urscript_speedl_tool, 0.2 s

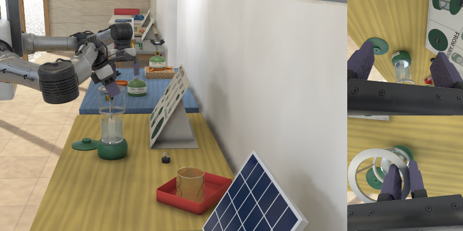R -208 385 1568, 40 90 13, 31 0 -95, 17. L -203 385 1895, 8 99 -13, 96 -11 -25, 94. Base. Camera 643, 0 29 96, 100 -1 0

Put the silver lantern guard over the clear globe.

speedl(in_tool([-0.037, -0.006, 0.070, 0.02, 0.01, -0.10]), a=5) # right
rq_move(254) # right
speedl(in_tool([0.000, 0.000, 0.000, 0.00, 0.00, 0.00]), a=5) # left
rq_move(0) # left
set_base([0.000, 0.000, 0.00])
